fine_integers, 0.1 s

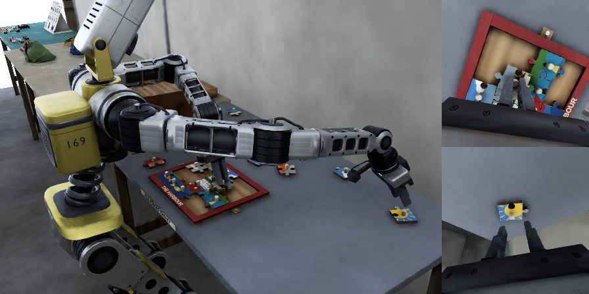R 628 -520 865, 46 -15 -87, 32 95 1, 34. L 315 -131 842, 4 -26 -97, -99 -17 0, 10. Base. Camera -243 -1065 1486, 46 77 -44, 85 -53 -4
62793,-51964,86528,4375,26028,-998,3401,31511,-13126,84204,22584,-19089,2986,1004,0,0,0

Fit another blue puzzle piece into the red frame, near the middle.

63486,-52738,85519,5106,25763,-1383,3401,31507,-13113,84223,22588,-19085,2989,1,2,1,0
